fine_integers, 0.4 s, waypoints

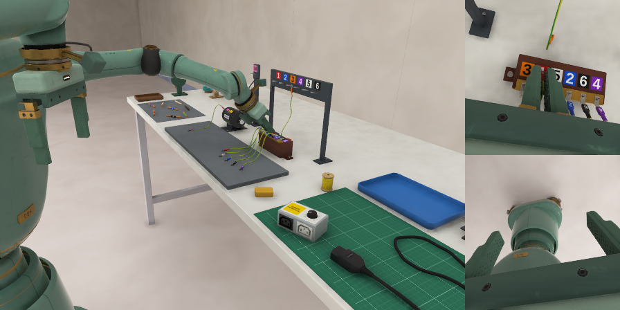R 386 -142 215, 0 0 -100, 0 -100 0, 110. L 726 448 55, 54 36 -76, 55 -84 -1, 7. Base. Camera 718 -647 416, -10 92 -38, 99 10 0
38601,-14243,21541,31396,27,29,11000,72587,44848,5461,-26562,-7885,-9724,652,0,0,0

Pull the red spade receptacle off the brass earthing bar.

38617,-14252,21533,31398,26,25,11000,72656,44887,5334,-26555,-7892,-9720,2152,-24,-11,0
